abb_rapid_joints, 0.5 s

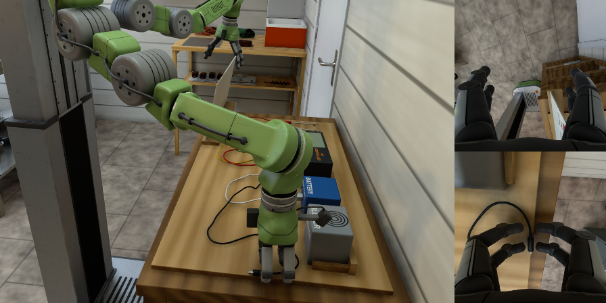R joints 28 18 39 29 150 101 -156, 545 -438 24, 3 0 -100, 11 -99 0, 17, tips 18 -17 131, 18 16 131, -18 16 131, -18 -16 131. L joints 57 -4 68 46 117 136 -127, 298 612 168, -14 14 -98, 95 -25 -17, 126, tips 18 74 147, 18 -74 147, -18 -74 147, -18 74 147. Torso joints 829. Base. Camera 515 -992 535, -10 89 -44, 99 13 3
T_ROB_R: MoveAbsJ [28.0,17.9,39.2,28.6,149.8,101.1,-155.8], vmax, fine, tool0;
T_ROB_R: g_MoveTo 16.8;
T_ROB_R: Set_thumb [18.4,-16.6,131.0];
T_ROB_R: Set_index [18.4,16.2,130.6];
T_ROB_R: Set_middle [-18.4,16.0,130.6];
T_ROB_R: Set_ring [-18.4,-16.3,130.7];
T_ROB_L: MoveAbsJ [56.7,-4.1,68.3,45.6,117.4,136.4,-126.8], vmax, fine, tool0;
T_ROB_L: g_MoveTo 126.1;
T_ROB_L: Set_thumb [18.4,74.0,146.6];
T_ROB_L: Set_index [18.4,-74.1,146.5];
T_ROB_L: Set_middle [-18.4,-74.1,146.5];
T_ROB_L: Set_ring [-18.4,74.0,146.5];
Set_torso [829.4];
Set_base [0.0,0.0,0.0];

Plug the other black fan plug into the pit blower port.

T_ROB_R: MoveAbsJ [28.0,19.2,36.5,28.1,151.1,98.2,-154.6], vmax, fine, tool0;
T_ROB_R: g_MoveTo 17.0;
T_ROB_R: Set_thumb [18.4,-16.5,130.9];
T_ROB_R: Set_index [18.4,16.6,130.8];
T_ROB_R: Set_middle [-18.4,15.7,131.0];
T_ROB_R: Set_ring [-18.4,-16.9,130.5];
Set_base [0.0,-0.1,0.0];
